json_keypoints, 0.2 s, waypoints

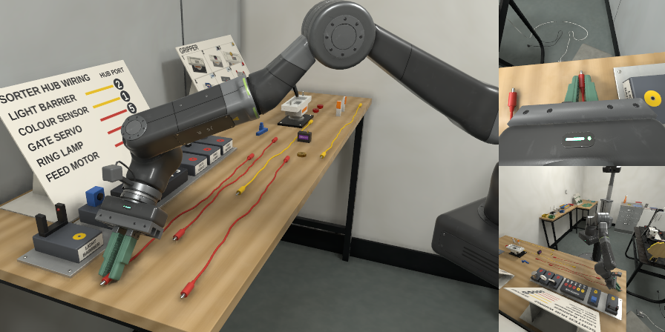R 350 726 16, -40 58 -71, 82 57 0, 11. Base. Camera -293 855 465, 78 -49 -39, -53 -85 0
{"arm": {"points": [398.4, 656.2, 100.6, 337.5, 717.1, 15.6, 362.7, 734.5, 15.5]}, "base": [0.0, 0.0, 0.000]}

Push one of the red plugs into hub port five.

{"arm": {"points": [399.3, 654.8, 113.1, 342.5, 718.8, 28.3, 358.9, 730.3, 28.4]}, "base": [0.1, 0.1, 0.000]}
